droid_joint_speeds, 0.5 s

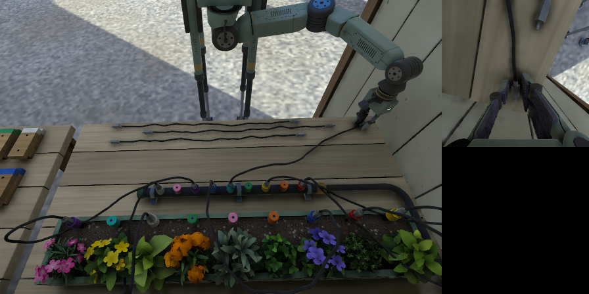R joints -92 102 98 70 76 86 96, 563 530 23, 0 0 -100, -95 -30 0, 24. Torso joints 595. Base. Camera 1123 -18 716, -56 -1 -83, 1 100 -2

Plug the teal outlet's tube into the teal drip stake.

[-0.01, -0.01, 0.01, 0.01, 0.01, -0.01, 0.00, 1.00, 0.000, 0.000, 0.000, 0.000]
